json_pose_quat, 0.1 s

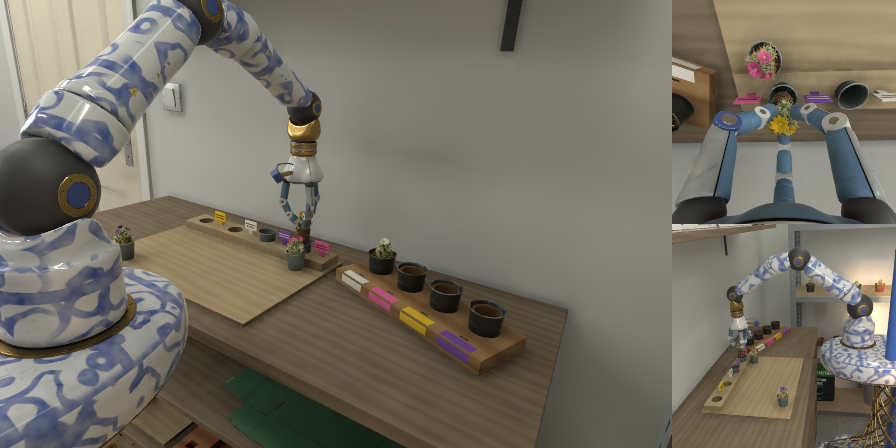R 608 37 110, 0 -1 -100, 53 85 -1, 17, tips 0 -17 147, 13 7 147, -16 10 147. Base. Camera -167 -523 435, 81 49 -33, 53 -84 5
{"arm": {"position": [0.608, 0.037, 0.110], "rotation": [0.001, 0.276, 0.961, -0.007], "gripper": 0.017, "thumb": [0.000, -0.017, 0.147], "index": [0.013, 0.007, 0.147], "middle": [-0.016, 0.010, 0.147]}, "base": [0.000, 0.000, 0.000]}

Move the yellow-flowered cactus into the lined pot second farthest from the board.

{"arm": {"position": [0.606, 0.025, 0.139], "gripper": 0.002, "thumb": [0.000, -0.012, 0.145], "index": [0.009, 0.005, 0.145], "middle": [-0.012, 0.006, 0.145]}}
